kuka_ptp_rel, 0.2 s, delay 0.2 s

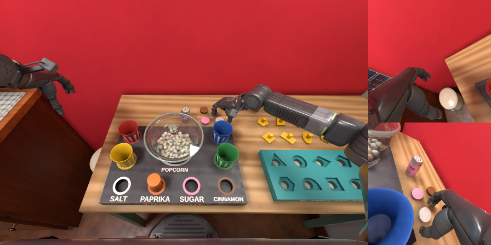R joints 65 45 -81 87 70 -43 4, 537 -173 911, 0 0 -100, 76 64 0, 60, tips 15 9 124, 24 85 126, 6 84 126, -10 40 66, -21 39 59. L joints 32 58 -6 114 51 -96 30, 451 400 1108, 0 0 -100, -99 -17 0, 86, tips 15 3 125, 24 -98 125, 6 -97 125, -10 -40 66, -21 -39 59. Torso joints 387. Base. Head 0 52. Camera 67 1 1473, 62 0 -79, 0 -100 0

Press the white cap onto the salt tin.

R: PTP_REL {A1 -0.12, A2 -0.09, A3 -0.02, A4 -0.20, A5 0.00, A6 0.16, A7 -0.12}
R: GRIP(48.1)
R: SET_thumb({thumb_x 0.1, thumb_y 2.1, thumb_z 0.0})
R: SET_index({index_x 0.0, index_y -1.5, index_z 0.0})
R: SET_middle({middle_x 0.0, middle_y -3.3, middle_z 0.0})
L: GRIP(85.4)
